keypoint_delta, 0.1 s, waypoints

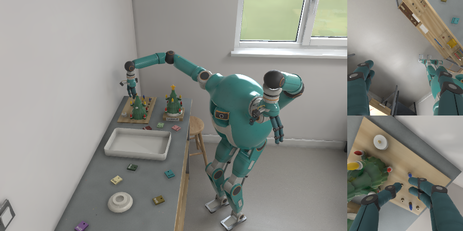R -323 1069 1907, -2 100 3, -49 -3 87, 14, tips 0 -16 145, 12 15 147, -12 16 147. L 358 746 1014, 0 100 0, -55 0 84, 126, tips 0 75 145, 12 -74 147, -12 -74 147. Base. Camera 1180, -1 55 84, 100 3 0

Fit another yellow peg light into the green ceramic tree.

R501535545500500507496500493t500501500i500501500m500499500 L500500501501500499500500499 B500500500
